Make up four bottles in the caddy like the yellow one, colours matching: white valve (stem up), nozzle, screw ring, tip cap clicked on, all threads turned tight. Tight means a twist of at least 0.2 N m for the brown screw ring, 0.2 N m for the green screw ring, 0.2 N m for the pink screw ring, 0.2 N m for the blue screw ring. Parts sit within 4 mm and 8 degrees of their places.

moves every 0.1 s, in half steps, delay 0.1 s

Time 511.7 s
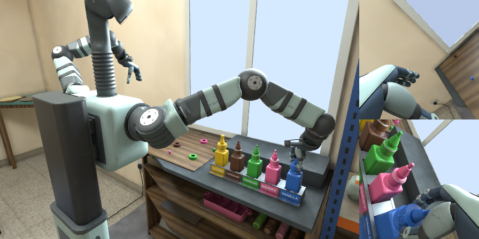C519 R608610443501600500516500599037t513512604i520562605m505562605r492534555e552529416 L440547570500600500450500413081t513510603i518411604m503411605r489410602e368511526

R499498499500504500500t502526494i499489498r500500497
R499500499501526501500t502526493i499487497m500487495
R500500500501552501500m500486496r500500498e477462540
R499500499500580500500r500500498
R499500499499598499500t502527492r500500498
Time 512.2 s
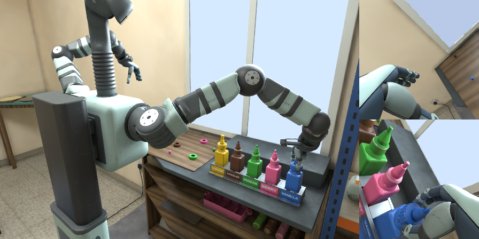C519 R609611443500600500542500591034t513514604i521561605m505561605r492534551e547521423 L440547569500600501450500413081t513510603i518411604m503411605r489410602e368511526

R497500497499606499500t503529492i497486497m499485495r500500498
R497500497500606500500t503532490i497484496m499483494r500500498
R497500497500606500500t504535488i497483496m499481493r500501498
R499500499499606501500i498483495m500482493
R499500499499606501500
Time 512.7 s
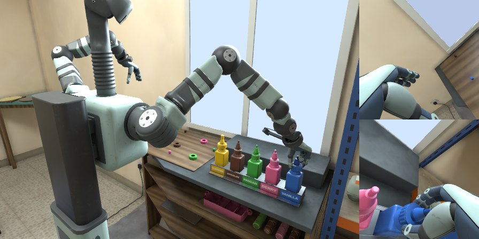C519 R608610442501600500599499517034t513515604i520561605m504561605r492534548e533513444 L440547570500600500450500413081t513510603i518411604m503411605r489410602e368511526

R499500499500606500500r500501499
R497500497500608500500
R497500497500608500500
R499500499500608500500t504532489i498485496m500484494r499501499
R499500499500608500500t503529491i498487497m500485495
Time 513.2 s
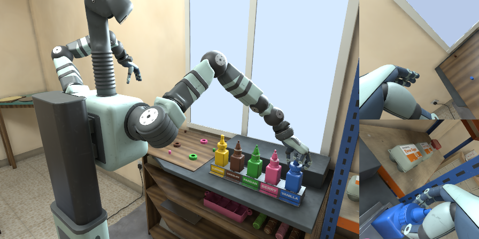C519 R608610442501600500569499427034t513514605i521561605m505561605r492536547e532521455 L439547570500600500450500413081t513510603i518411604m503411605r489410602e368511526

R496500498500608500500t503526493i498489497m499487495
R496500498499604501500t504527492i497488497m499486495
R494500497500590503500t508530491i497486497m499483494
R493500498501570501500t511533489i497485496m499480493
R490500498501540501500t514535488i497485496m498479492
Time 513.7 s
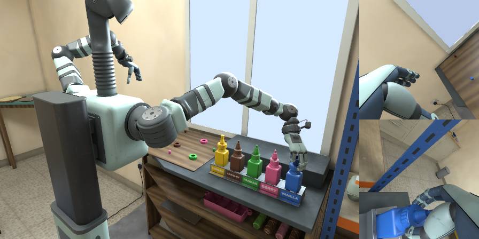C519 R609611442501600499485499401033t505515604i521559605m507563605r491536546e543540453 L440547570500600500450500413081t513510603i518411604m503411605r489410602e368511526

Rt516535488m497478492
Rt518535487
hold
R493500501501502501500t515527492i497490497m498483494
R494500500501504501500t505509499i499496499m500494498
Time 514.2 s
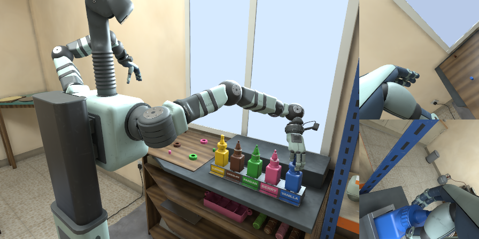C519 R608611441501600499475499403032t504516604i521559605m506563606r491536546e544542452 L440547570500600500450500413081t513510603i518411604m503411605r489410602e368511526

Rt499499500i499500500m501500500
R494500500501504501500i500501500m501500500
R494498500501504501500t501500500m500501500
R496498498500504500500t501500500i500501500
R497496497500500500500t502498500i500502500m500503500
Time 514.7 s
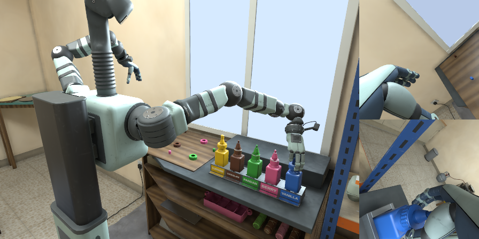C519 R608611442501600500472500404037t502513603i522561605m507564606r491536546e544543452 L439547570500600500450500413081t513510603i518411604m503411605r489410602e368511526

R497486497500478500500t504494500i499507500m500506500r500499503
R497470500500456500500t508492501i499511500m499508500r501498505
R493446501500444500500t507494501i499509500m499507500r501498506
R486428505500442500500t505498501m499503500r500499505
R464422517500444500500i499501500r500500504
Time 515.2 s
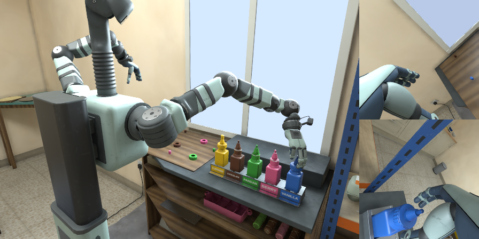C519 R607603442500600499503499400054t510505604i521572605m506573606r492534552e536527455 L440547570500600500450500413081t513510603i518411604m503411605r489410602e368511526

R441430530500444500500m500499500e407406518
R423450541500442500500t501501500
R412472546500444500500
R406488549500444500500
R406496549500444500500e411454495
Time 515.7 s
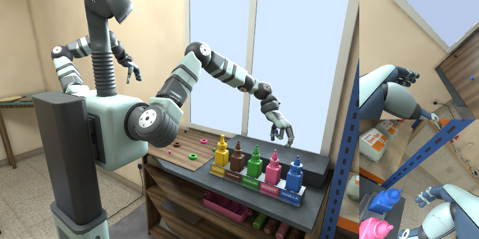C519 R592589452501600499550499413053t512506605i520572605m506572606r492534555e514508457 L439547570500600500450500413081t513510603i518411604m503411605r489410602e368511526

R408500550500444500500e429456476
R409502549500444500500e448456461
R409500549501444501500e462460453
R409500549500444503500e472464449
R409500549499444501500e486470450
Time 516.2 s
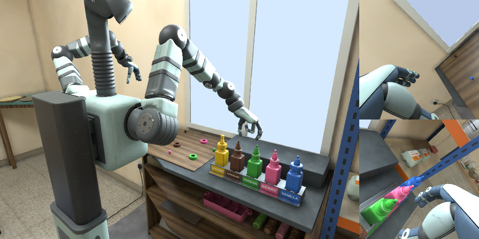C519 R564589467501600500589499455053t512507605i520572605m506572606r492534555e494494447 L439547570500600500450500413081t513510603i518411604m503411605r489410602e368511526

R409500552500444500500e489476456
R407502553501444501500e493482463
R410506553501444501500e502488473
R416514556501444501500e512498489
R421526559501444501500e525508509
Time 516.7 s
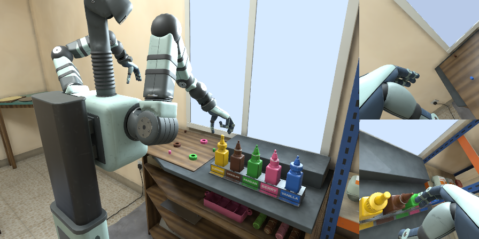C519 R539589482501600500600499507053t512507605i520572605m506572606r492534555e493489439 L439547570500600500450500413081t513510603i518411604m503411605r489410602e368511526

R431542564500442500500e527518532
R444554566500442500500
R458568566501444501500
R469576564501444501500
R478580561501444501500
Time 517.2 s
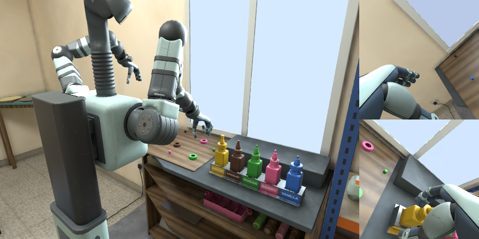C519 R523604500501600500582499557053t512507605i520572605m506572606r492534555e500498452 L439547570500600500450500413081t513510603i518411604m503411605r489410602e368511526

R482580560500444500500
R484582559500444500500
R485580557501442501500
R487572553501442501500
R490562545501444499500
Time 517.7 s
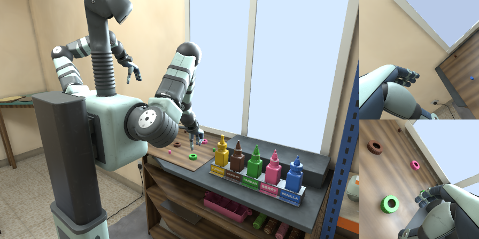C519 R518626517500600500542500591053t512507605i520572605m506572606r492534555e514516464 L439547570500600500450500413081t513510603i518411604m503411605r489410602e368511526

R492548532501444499500
R493534522500446500500
R497516511501464501500
hold
hold
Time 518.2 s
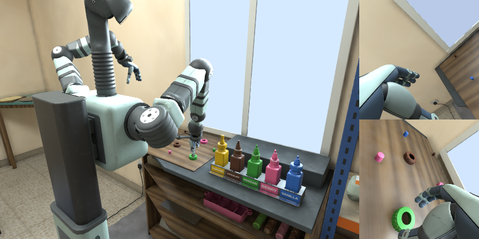C519 R517636524500600500503500600053t512507605i520572605m506572606r492534555e521525467 L439547570500600500450500413081t513510603i518411604m503411605r489410602e368511526

hold
hold
hold
R503500494
hold
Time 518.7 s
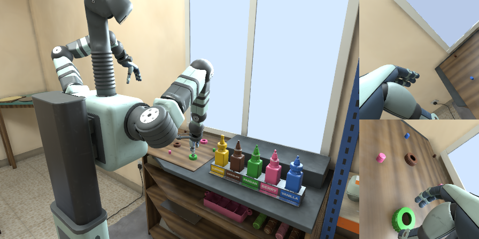C519 R517636524500600500503500600053t512507605i520572605m506572606r492534555e521525466 L439547570500600500450500413081t513510603i518411604m503411605r489410602e368511526

hold
hold
R500512497t500503500i500496500m500496500
R502524496t500505500i500495500m500495500
R502524496i500495500m500495500
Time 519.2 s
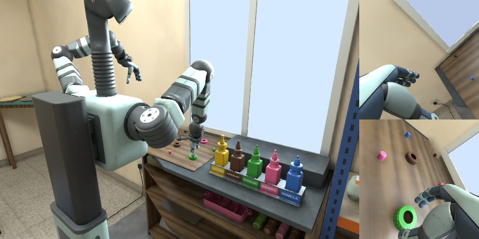C519 R517638524500600500503500600050t512508605i520570605m506570606r492534555e521526467 L439547570500600500450500413081t513510603i518411604m503411605r489410602e368511526

R500518497t500504500i500495500m500494500
Rt500504500i500495500m500494500
R499502496t500504500i500495500m500494500
Rt500504500i500495500m500494500
Rt500502500i500499500m500498499
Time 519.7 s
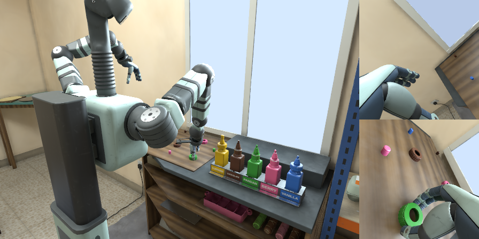C519 R517641523500600500503500600037t512512605i520563605m506562606r492534555e522529468 L439547570500600500450500413081t513510603i518411604m503411605r489410602e368511526

Rt501510498i500497499m499496498r500500499
Rt502517497i499494499m499494497r500500498
Rt501518497i499492499m499492498
Rt501518497i499491499m500491498r500500498
R501496499i499490498r500500498
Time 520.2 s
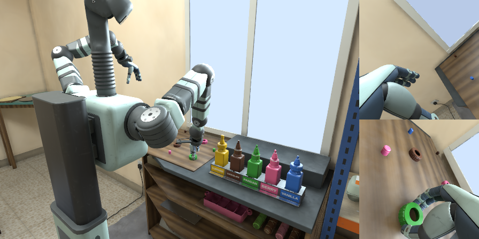C519 R517641523500600500503500600035t513515604i520563605m505562605r492534553e522529468 L439547570500600500450500413081t513510603i518411604m503411605r489410602e368511526

R512486495500494500500m500490497r500500498
R524472491500486500500r500500498
R543454485500482500500
R557436480500484500500t501518496m500491497r500500498
R567426476500484500500
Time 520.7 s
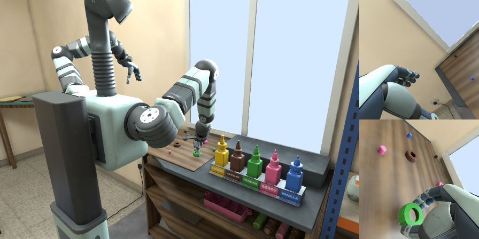C519 R526632521501600500492500600035t513514605i520562605m505561605r492534550e526523461 L439547570500600500450500413081t513510603i518411604m503411605r489410602e368511526

R572422474500484500500
R573418476500484500500r500501498
R573418476500484500500
R573420476500482500500
R575424472500482500500
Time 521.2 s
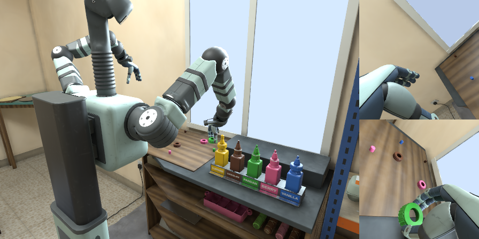C519 R545611515501600500477500597035t512514604i520562605m505561605r492535548e531513446 L439547570500600500450500413081t513510603i518411604m503411605r489410602e368511526

R572428460500484500500
R571434448500484500500
R566446433500484500500
R562460420500484500500
R554476409500484500500
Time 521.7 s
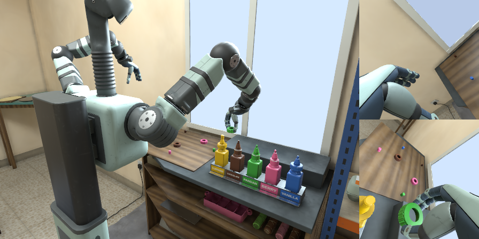C519 R564595501501600501462500593035t512514604i520562605m505561605r492535547e537510432 L439547570500600500450500413081t513510603i518411604m503411605r489410602e368511526

R548488401499484501500
R542496398499484501500
R541500400500484500500
R534504414500484500500
R524506432500484500500
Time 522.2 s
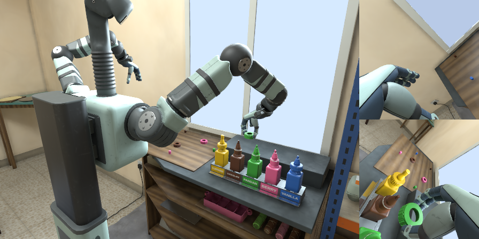C519 R575594477500600501450500587035t512514604i520562605m505561605r492535547e541512420 L440547570500600500450500413081t513510603i518411604m503411605r489410602e368511526

R516510452500482500500
R510514472500484500500
R503510489
R499502496497496500500
hold
